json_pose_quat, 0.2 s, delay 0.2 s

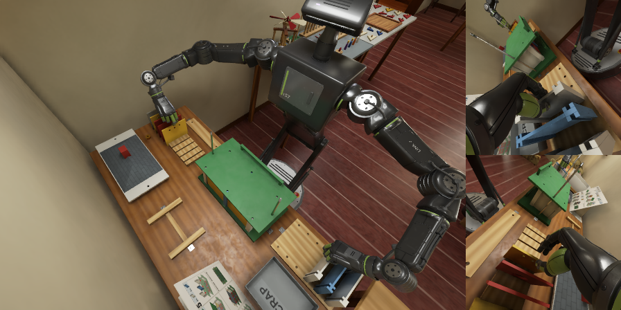R 434 -456 152, -1 1 -100, 7 100 1, 16, tips 15 31 125, 23 62 125, 6 63 125, -10 40 66, -21 39 60. L 388 463 115, 13 -3 -99, 6 100 -2, 1, tips 15 -38 124, 24 -54 126, 6 -55 125, -10 -40 63, -21 -39 56. Base. Camera 760 285 939, -42 -39 -82, -72 70 4
{"right": {"position": [0.434, -0.456, 0.152], "rotation": [0.006, -0.034, -0.999, -0.005], "gripper": 0.016, "thumb": [0.015, 0.031, 0.125], "index": [0.023, 0.062, 0.125], "middle": [0.006, 0.063, 0.125], "ring": [-0.010, 0.040, 0.066], "little": [-0.021, 0.039, 0.060]}, "left": {"position": [0.388, 0.463, 0.115], "rotation": [0.066, 0.030, 0.997, -0.013], "gripper": 0.001, "thumb": [0.015, -0.038, 0.124], "index": [0.024, -0.054, 0.126], "middle": [0.006, -0.055, 0.125], "ring": [-0.010, -0.040, 0.063], "little": [-0.021, -0.039, 0.056]}, "base": [0.000, 0.000, 0.000]}

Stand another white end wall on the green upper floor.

{"right": {"gripper": 0.017, "thumb": [0.015, 0.031, 0.124], "index": [0.023, 0.062, 0.126], "little": [-0.022, 0.039, 0.059]}, "left": {"position": [0.388, 0.462, 0.119], "gripper": 0.000, "thumb": [0.016, -0.052, 0.120], "index": [0.022, -0.047, 0.122], "middle": [0.006, -0.049, 0.122], "ring": [-0.010, -0.041, 0.057], "little": [-0.021, -0.040, 0.052]}}
